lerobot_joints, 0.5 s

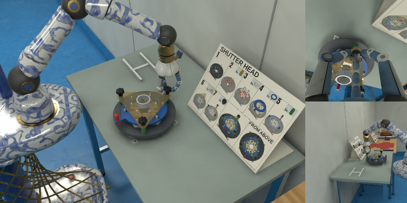R joints -14 42 -35 82 25 64 58, 586 -77 120, 0 0 -100, 12 -99 0, 27, tips 0 -22 146, 19 11 146, -19 10 146. Torso joints 534. Base. Camera 278 -1025 994, 18 70 -69, 96 -29 -4
{"j1.pos": -14.0, "j2.pos": 41.8, "j3.pos": -35.2, "j4.pos": 82.4, "j5.pos": 25.5, "j6.pos": 63.7, "j7.pos": 57.5, "grip.pos": 19, "thumb_x.pos": 0.0, "thumb_y.pos": -21.8, "thumb_z.pos": 146.2, "index_x.pos": 19.0, "index_y.pos": 10.8, "index_z.pos": 146.4, "middle_x.pos": -18.6, "middle_y.pos": 10.4, "middle_z.pos": 146.2, "t1.pos": 533.6, "forward.pos": 0.0, "left.pos": 0.0, "turn_left.pos": 0.0}

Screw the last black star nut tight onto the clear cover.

{"j1.pos": -22.3, "j2.pos": 47.2, "j3.pos": -50.4, "j4.pos": 82.7, "j5.pos": 37.9, "j6.pos": 67.7, "j7.pos": 118.2, "grip.pos": 9, "thumb_x.pos": 0.0, "thumb_y.pos": -11.9, "thumb_z.pos": 142.1, "index_x.pos": 4.9, "index_y.pos": 3.7, "index_z.pos": 140.2, "middle_x.pos": -6.1, "middle_y.pos": 3.0, "middle_z.pos": 140.1, "t1.pos": 533.7, "forward.pos": 0.0, "left.pos": -0.1, "turn_left.pos": 0.0}
